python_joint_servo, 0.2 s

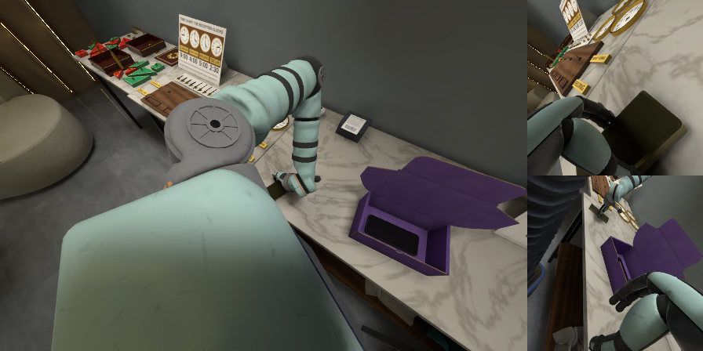R joints 9 75 -12 105 129 -81 -38, 364 -357 202, 0 1 -100, 25 97 1, 44, tips 13 11 105, 18 68 105, 4 68 105. L joints 76 46 -138 114 -145 81 -3, 252 346 12, 0 0 -100, 15 -99 0, 62, tips 12 0 105, 18 -74 105, 3 -75 105. Torso joints 354. Base. Head 63 58. Camera 39 60 670, 21 48 -85, 89 -45 -3
right.servo_j([0.151, 1.301, -0.212, 1.836, 2.257, -1.420, -0.668])
right.gripper.move(0.044)
right.move_thumb(0.013, 0.011, 0.105)
right.move_index(0.018, 0.068, 0.105)
right.move_middle(0.004, 0.068, 0.105)
left.servo_j([1.332, 0.809, -2.401, 1.988, -2.532, 1.406, -0.057])
left.gripper.move(0.062)
left.move_thumb(0.012, 0.000, 0.105)
left.move_index(0.018, -0.074, 0.105)
left.move_middle(0.003, -0.075, 0.105)
torso.move(0.354)
base.move(0.000, 0.000, 0.000)
head.move(1.103, 1.009)

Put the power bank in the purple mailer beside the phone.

right.servo_j([0.152, 1.301, -0.213, 1.836, 2.256, -1.420, -0.667])
right.move_index(0.017, 0.068, 0.105)
left.servo_j([1.332, 0.814, -2.400, 1.990, -2.534, 1.402, -0.056])
left.gripper.move(0.046)
left.move_thumb(0.015, -0.034, 0.103)
left.move_index(0.017, -0.050, 0.103)
left.move_middle(0.003, -0.063, 0.104)
head.move(1.102, 1.008)
